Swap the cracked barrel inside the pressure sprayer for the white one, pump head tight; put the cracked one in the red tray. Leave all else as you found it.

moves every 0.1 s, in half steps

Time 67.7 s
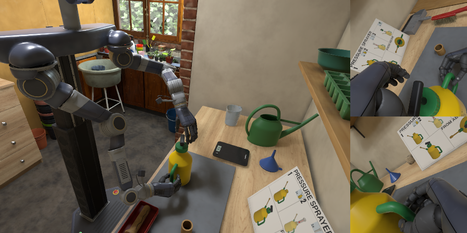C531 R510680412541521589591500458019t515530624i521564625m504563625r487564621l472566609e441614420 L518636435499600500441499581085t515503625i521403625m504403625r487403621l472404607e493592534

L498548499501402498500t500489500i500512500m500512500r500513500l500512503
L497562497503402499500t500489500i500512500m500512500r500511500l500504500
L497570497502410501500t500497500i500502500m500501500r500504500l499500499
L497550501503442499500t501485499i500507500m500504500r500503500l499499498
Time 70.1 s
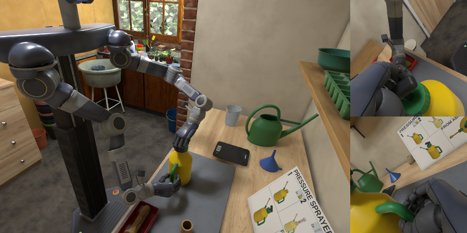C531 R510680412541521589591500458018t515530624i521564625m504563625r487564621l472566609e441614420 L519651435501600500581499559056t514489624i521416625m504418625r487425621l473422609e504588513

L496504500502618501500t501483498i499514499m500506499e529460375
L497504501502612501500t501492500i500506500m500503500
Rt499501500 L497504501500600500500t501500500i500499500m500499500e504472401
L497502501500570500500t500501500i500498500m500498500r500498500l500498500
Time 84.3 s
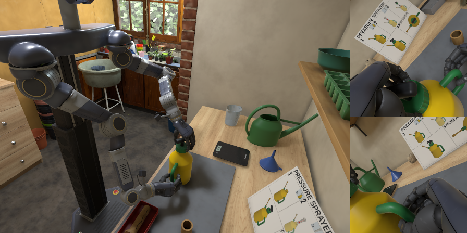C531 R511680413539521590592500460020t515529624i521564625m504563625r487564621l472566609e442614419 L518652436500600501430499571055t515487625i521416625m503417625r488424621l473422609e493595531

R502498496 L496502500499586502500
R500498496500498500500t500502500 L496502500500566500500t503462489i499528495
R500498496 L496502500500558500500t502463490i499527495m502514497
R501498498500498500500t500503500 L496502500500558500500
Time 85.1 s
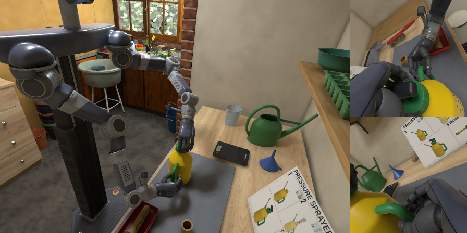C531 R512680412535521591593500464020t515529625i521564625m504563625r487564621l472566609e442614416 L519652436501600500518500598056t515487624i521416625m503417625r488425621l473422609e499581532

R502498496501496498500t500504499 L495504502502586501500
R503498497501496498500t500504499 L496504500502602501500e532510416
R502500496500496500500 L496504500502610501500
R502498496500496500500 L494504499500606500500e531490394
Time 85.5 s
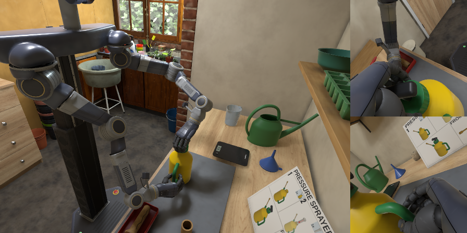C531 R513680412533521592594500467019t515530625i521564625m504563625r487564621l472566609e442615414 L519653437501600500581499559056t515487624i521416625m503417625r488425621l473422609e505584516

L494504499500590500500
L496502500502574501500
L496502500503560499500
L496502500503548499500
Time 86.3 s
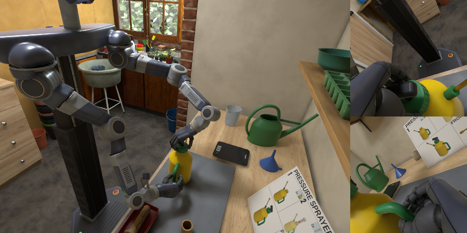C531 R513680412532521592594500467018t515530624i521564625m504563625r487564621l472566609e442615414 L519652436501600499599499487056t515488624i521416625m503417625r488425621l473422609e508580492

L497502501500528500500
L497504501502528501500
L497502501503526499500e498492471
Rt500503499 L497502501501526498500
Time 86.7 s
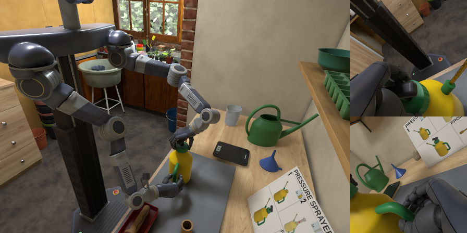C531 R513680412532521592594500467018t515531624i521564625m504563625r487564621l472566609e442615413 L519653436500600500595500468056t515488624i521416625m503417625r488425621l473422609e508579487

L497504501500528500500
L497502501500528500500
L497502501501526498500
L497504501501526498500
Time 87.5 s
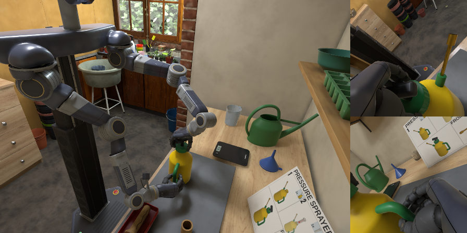C531 R513680412532521592594500467018t515531624i521564625m504563625r487564621l472566609e442615414 L519653436500600499579500438056t515488624i521416625m503417625r488425621l473422609e507576481

hold
L497498501500500500500
Rt500502500
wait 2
Rt500502500
L497500501t500482498i499513499m501506499
L497502501t500499500i500500501m500501500
Rt500501500 L497502503t500501500i500498500m500498500r500498500l500498500
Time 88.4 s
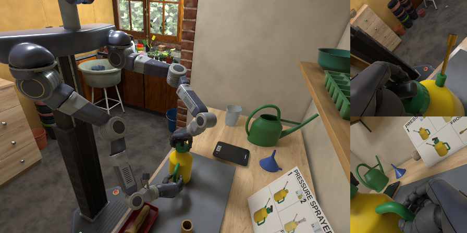C531 R513680412532521592594500467018t515531624i521564625m504563625r487564621l472566609e443615414 L519653436500600499579500438058t515489625i521415626m503417625r488425621l473422609e507576481

Lt500502500i500497500m500497500r500497500l500497500
L497502501t500503500i500497500m500496500r500495500l500495500
Lt500509499i500493500m500493500r500488500l500490500
Lt500516499i500486500m500486500r500481500l500487498
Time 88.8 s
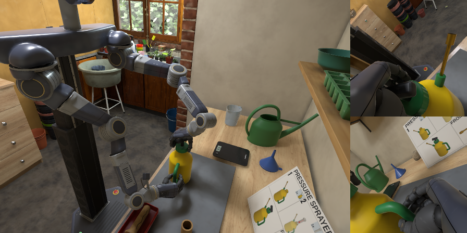C531 R513680412532521592594500467018t515530625i521564625m504563625r487564621l472566609e443615414 L519653436500600499579500438071t515496624i521409626m503410626r488415622l472412610e507577481

Lt500513500i500489500r500483500l500489497
Lt500506500i500496499m501494499l500491496
Lm501499500
Rt500501499
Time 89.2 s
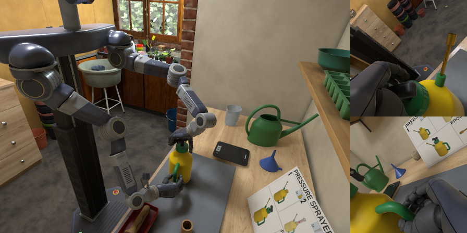C531 R513680412532521592594500467018t515531624i521564625m504563625r487564621l472566609e443615414 L519653436500600499579500438089t515505624i521402625m504401625r488402621l473404607e507577481

Lt500499500
L497498501501500498500
hold
Rt499500500 L497494501
L497490501
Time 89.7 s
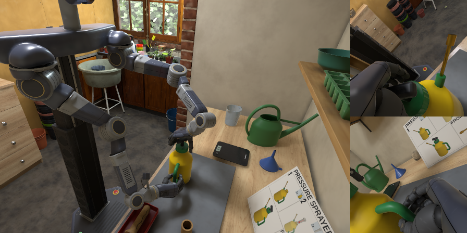C531 R513680412532521592594500467018t515530624i521564625m504563625r487564621l472566609e443615414 L519653437500600500579499438088t515504624i521402625m504401626r488402621l473404606e507576481

L497478501
L497460501
L498444499
L498434499e506464507
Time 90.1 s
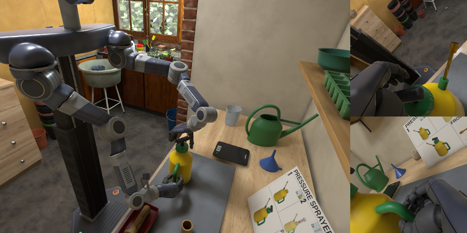C531 R513680412532521592594500467019t515530624i521564625m504563625r487564621l472566609e443615414 L519644436500600500579499438088t515504624i521402625m504401626r488402621l473404606e509573483

L496440500
Rt500500501 L496456500
L497474501
Rt501500500
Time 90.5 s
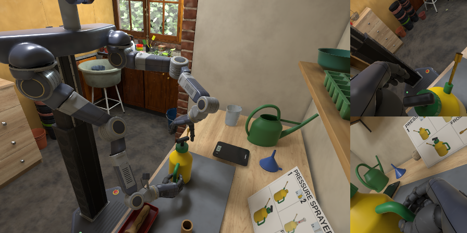C531 R513680412532521592594500467019t514530625i521564625m504563625r487564621l472566609e442615414 L519634437501600500579499438088t515504624i521402625m504401626r488402621l473404606e510567485

hold
hold
hold
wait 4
L497500501500482500500
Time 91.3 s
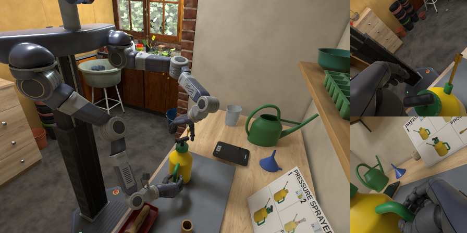C531 R513680412532521592594500467019t515530624i521564625m504563625r487564621l472566609e442615414 L519634437500600500579500438088t515504624i521402625m504401626r488402621l473404606e510567485

L496500500500460500500
L497500503498434499500e505512537
L497498503498410499500
L497498503499400502500e500518581
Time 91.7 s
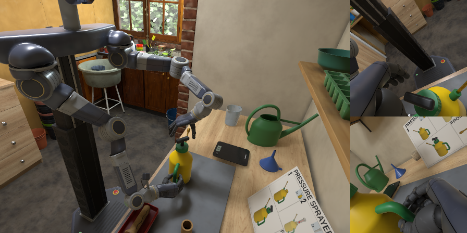C531 R513680412532521592594500467019t515530624i521564625m504563625r487564621l472566609e442615414 L519635437501600500598499482088t515504624i521402625m504401626r488402621l473404606e510570494

L497500501499398502500
L497500501500396500500e485518600
L496498500498396499500e479510602
L496498500498396499500
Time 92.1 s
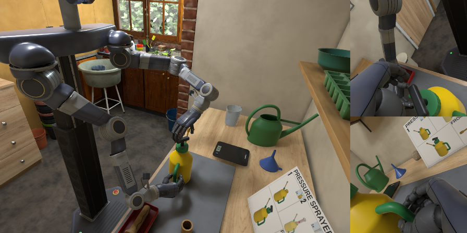C531 R513680412532521592594500467019t515530624i521564625m504563625r487564621l472566609e443615414 L519635437501600500582499558088t515505624i521402625m504401626r488402621l473404606e507573516

L496500500498396499500e470496589
L496500498498398499500
L496498498498402499500e478456556
L496498498498420499500e489432535
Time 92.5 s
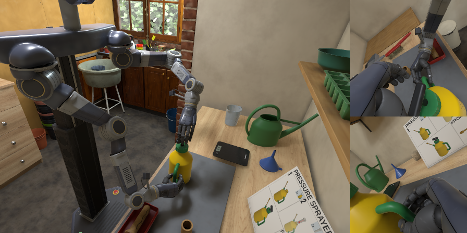C531 R513680412532521592594500467019t515530624i521564625m504563625r487564621l472566609e443615414 L519635437500600501517499599088t515505624i521402625m504401626r488402621l473404606e501568533

L496500500498438499500
L496500500500446500500
L495500498500450500500e504454491
L493504497500450500500e503500499
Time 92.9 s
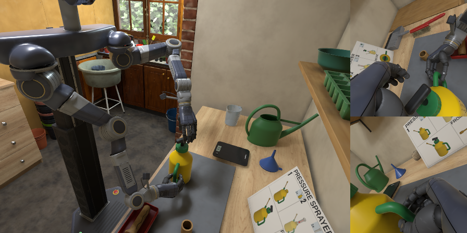C531 R513680412532521592594500467019t515530624i521564625m504563625r487564621l472566609e443615414 L519635437500600501474499596088t515505624i521402625m504401626r488402621l473404606e501555534

L494506499500448500500e499552506
L498508499500446500500e497576507
L500522500500454500500e498576495
L498544499501470498500e499564488
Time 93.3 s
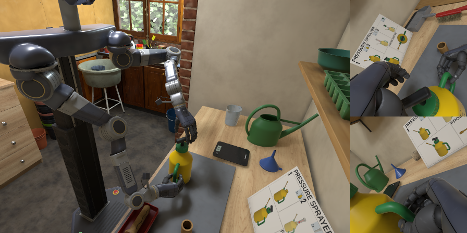C531 R513680412532521592594500467019t515530624i521564625m504563625r487564621l472566609e443615414 L518638437499600501440499580088t515505624i521402625m504401626r488402621l473404606e501569535

L497558497501486498500e497556486
L496560498t500498500i500504500m500501499r500502500l499502501e495546491
L497546501t500489500i500512500m500510499r500510500l500510503e496530494
L497530501t500487500i500514500m500512500r500512500l500512502e498518495
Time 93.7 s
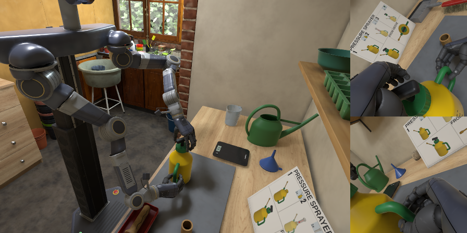C531 R513680412532521592594500467019t515530624i521564625m504563625r487564621l472566609e443615414 L518651437500600501435499576080t515501624i521407625m504404625r488405621l473408608e499579533

L497516501t500488500i500513500m500513500r500512500l500513501
Lt500489500i500511500m500512500r500512500
L496500498t500499500i500502500m500499500r500506500l499499499
L496500498500498500500t500487499i499507500m500499500
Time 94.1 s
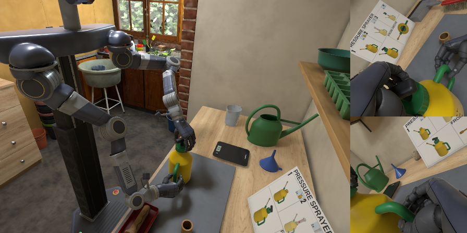C531 R513680412532521592594500467019t515530624i521564625m504563625r487564621l472566609e443615414 L518653437500600501435500576059t515491625i521417625m504417625r488420621l472420609e499580533

Lt502471495i499515499m500504499l500497500
L496498500500500500500t503460490i499523497m500510498
L497498501500510500500t504463491
L498498499500524500500t504461489i499529495m500514498r500504500l500505500
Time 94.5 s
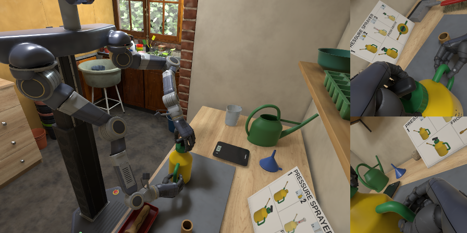C531 R513680412532521592594500467019t515530624i521564625m504563625r487564621l472566609e443615414 L518653437500600500437500577056t515486624i521415625m504415625r488420621l472417609e499579533

L496500498500532500500
L496500498500536500500
L496500500500536500500e521432477
Rt500502500 L496500500500536500500
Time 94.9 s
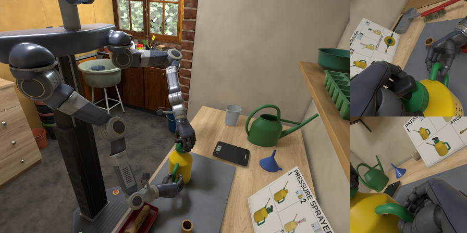C531 R513680412532521592594500467021t515528625i521564625m504563625r487564621l472566609e442615413 L518653437500600500458500591055t519486624i520415625m503416625r488423621l472422609e502568531

Re502500496 L496500500502536501500t498462489e518440469
Rt500504500 L496502498502536501500e509482484
Rt499506499 L496502500500530500500t494463489m502511498
R500498500t499507499 L493500501500522500500t493464490i502528495
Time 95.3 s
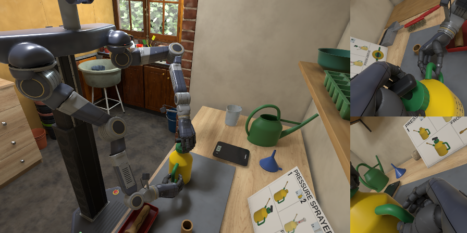C531 R512680412532521592594500467023t515525625i521564625m504563625r487564621l472566609e442615414 L519653436500600500481500598054t522486624i519415625m502417625r488424621l472422609e504561528

Rt499508498 L491500500500518500500t491465490e496520509
R498498499t499509498 L498498499500500500500e501500498
R498498499t499510498 Lt489466490m503511498e501500498
Rt499510498
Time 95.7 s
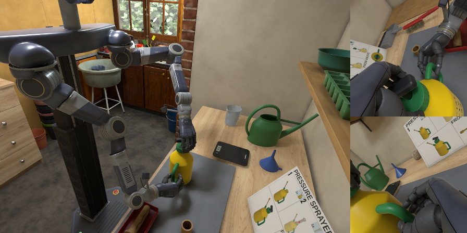C531 R512680413532521592594500467021t515528625i521564625m504563625r487564621l472566609e442615414 L520653436500600500482500598055t519486624i520415625m503416625r488424621l472422609e504561528

L491500500i501528496
hold
R497498501 L496498498500500500500
Rt499509498 Lt491466491
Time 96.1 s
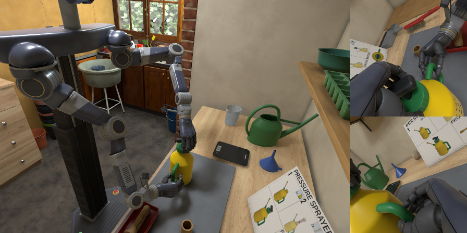C531 R512680413532521592594500467019t515530625i521564625m504563625r487564621l472566609e442615414 L520653436500600499480501598055t518486624i521415625m503416625r488424621l472422609e504561528

L496498500
hold
R499498497
hold
Rt499501498i500505500m500506500r500506500l500506500 L491498500t495477496i500518499m501508499
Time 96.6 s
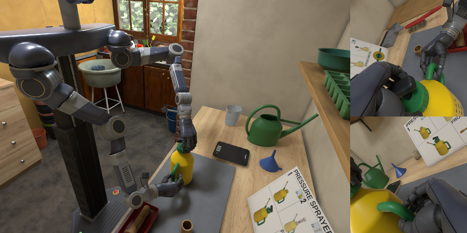C531 R512680413532521592594500467018t515531624i521564625m504564625r487564621l472566609e442615414 L520653436500600499480501598055t516486624i521415625m503416625r488423621l472422609e504561528

Rt498490499i500514500m500514500r500514500l500513500 L488500501503502499500t498495500i500504500m500502500
Rt498486499i500515500m500515500r500515500l500513500 L488500501503496499500t500501500i500499500m500499500r500499500l500499500
Rt499486499i500510500l500510500 L490500502502486501500t500502500i500498500m500498500r500497500l500497500e502498495
Rt500490500e500502496 L491498500502478501500t501503500i500497500m500497500r500496500l500496500e496516509
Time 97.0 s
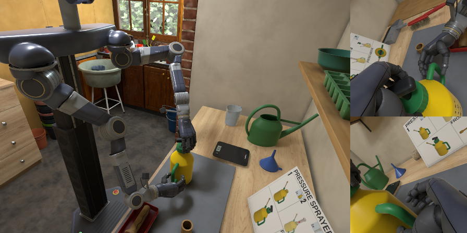C531 R512680412532521592594500467048t514516623i521579626m504579625r487580621l472581610e442615414 L519653437500600500472500596061t516488625i521412626m503413625r488421621l472420609e505560527

Rt501496501 L493494501502474501500t501506499i500495500m500495500r500493500l500493500e493526516
R498498499 L496482500500474500500t500515499i500487499m501486499r500484500l500487498
R498496495t501501501 L498458499498480499500t499515500i500489500m501482499r500484500l500486497
R495494487 L496436500501488498500m501488499r500485499
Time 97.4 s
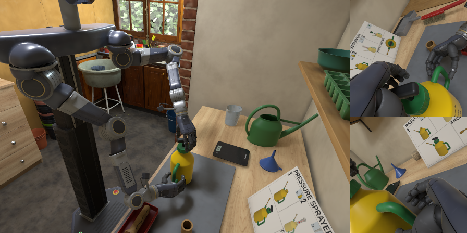C531 R512680412532521592594500467051t515514624i521579626m504580625r487580621l472582610e442615414 L519646437500600500456500590091t516504624i521399625m504397625r488404622l472405607e502564532

R488492468 L492418508i500501500m500499500r500494500l500496498e493438510
R481488453 L487408520500500500500m500506500l500498499e482418521
R476478439 L479408537t500499500r500501500l500498499e465420539
R472464429 L473420547e455450552
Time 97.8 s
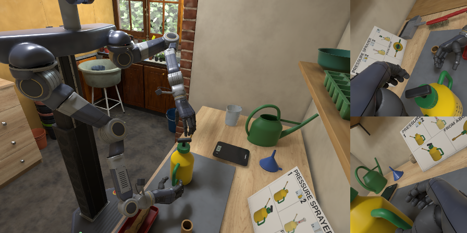C531 R508676400532521592594500467051t515514625i521579626m504580625r487580621l472582610e443615410 L516627443501600500455500589089t515505624i521402625m504401625r488401622l472403606e498548538

R473448427 L475444542e460486550
R476442435 L484466528
R482452451 L493484512
R488468468
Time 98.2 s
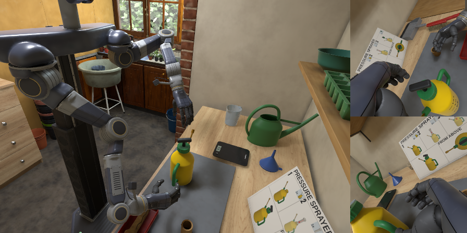C531 R504666388532521592594500467051t515514625i521579626m504580625r487580621l472582610e446612407 L513620448501600500455500589088t515505624i521402625m504401625r488401621l472403606e491545546

R493484486
hold
R497498501
hold
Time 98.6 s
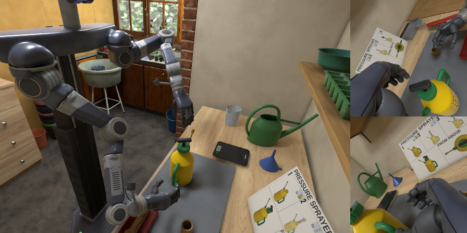C531 R504664387532521592594500467051t515514625i521579626m504580625r487580621l472582610e446612406 L514620448500600500455500589088t515504624i521402625m504401625r488401621l472403606e491545546

hold
hold
hold
R496500498
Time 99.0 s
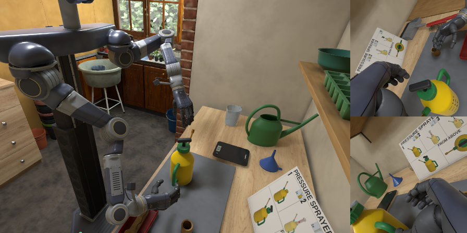C531 R504664387532521592594500467051t515514625i521579626m504580625r487580621l472582610e446612406 L514620448500600500455500589088t515504624i521402625m504401625r488401621l472403606e491545546

hold
hold
hold
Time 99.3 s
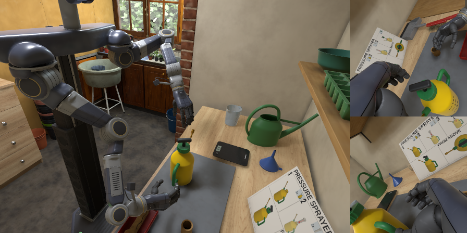C531 R503664387532521592594500467051t515514625i521579626m504580625r487580621l472582610e446612406 L514620448500600500455500589088t515504624i521402625m504401625r488401621l472403606e491545546

R497500501
done
